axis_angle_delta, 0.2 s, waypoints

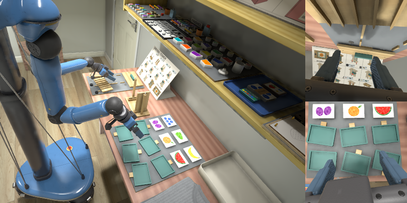R 420 -378 210, 53 0 -85, 19 -97 12, 94. L 481 281 85, 79 -6 -61, 7 100 -1, 63. Base. Camera 126 -958 954, 41 65 -64, 90 -40 17

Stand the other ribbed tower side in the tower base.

right position: -0.1 -0.1 0.0; rotation: 0.95 -0.30 -0.02 0.1
left position: -0.1 -0.2 0.1; rotation: 0.89 -0.46 0.03 0.1
base: -0.5 -2.2 2.6
